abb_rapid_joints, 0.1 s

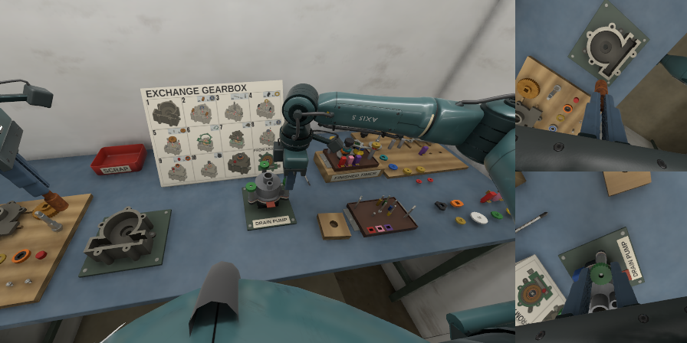R joints 87 39 -90 104 -93 89 164, 450 -144 978, 0 0 -100, -99 17 0, 26. L joints 106 71 -89 113 -79 102 -22, 392 328 1101, 1 0 -100, -91 -42 -1, 5. Torso joints 431. Base. Head -9 45. Camera 110 -12 1362, 70 -11 -70, -15 -99 0
T_ROB_R: MoveAbsJ [87.3,38.8,-90.2,103.7,-92.6,88.6,164.5], vmax, fine, tool0;
T_ROB_R: g_MoveTo 26.5;
T_ROB_L: MoveAbsJ [106.0,71.0,-89.0,113.4,-78.9,102.3,-21.6], vmax, fine, tool0;
T_ROB_L: g_MoveTo 4.8;
Set_torso [431.4];
Set_base [0.0,0.0,0.0];
Set_head [-8.5,44.7];

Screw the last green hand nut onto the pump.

T_ROB_R: MoveAbsJ [87.3,38.7,-90.1,103.4,-92.1,88.8,164.5], vmax, fine, tool0;
T_ROB_R: g_MoveTo 0.1;
T_ROB_L: MoveAbsJ [106.0,71.1,-88.9,113.4,-78.9,102.3,-21.5], vmax, fine, tool0;
T_ROB_L: g_MoveTo 0.0;
